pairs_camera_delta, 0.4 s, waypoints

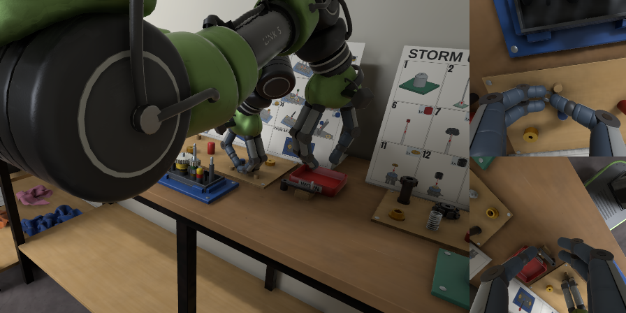R 148 0 538, -5 93 37, -94 9 -34, 31, tips 0 -25 145, 12 23 146, -12 23 146. L 14 29 726, -5 93 37, -66 -31 69, 5, tips 0 11 129, 12 -11 131, -12 -11 131. Base. Camera 302, 5 -93 -37

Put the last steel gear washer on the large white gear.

R: position x=+0 y=+0 z=+0 rotation rx=+0.2 ry=+0.4 rz=+0.2 thumb thumb_x=+0 thumb_y=+0 thumb_z=+0 index index_x=+0 index_y=+0 index_z=+0 middle middle_x=+0 middle_y=+0 middle_z=+0 | L: position x=+2 y=-32 z=-14 rotation rx=-0.3 ry=+5.1 rz=+2.2 grip=-2 thumb thumb_x=+0 thumb_y=-1 thumb_z=-1 index index_x=+0 index_y=+1 index_z=-2 middle middle_x=+0 middle_y=+1 middle_z=-2 | base forward=+0 left=+0 turn_left=+0.0
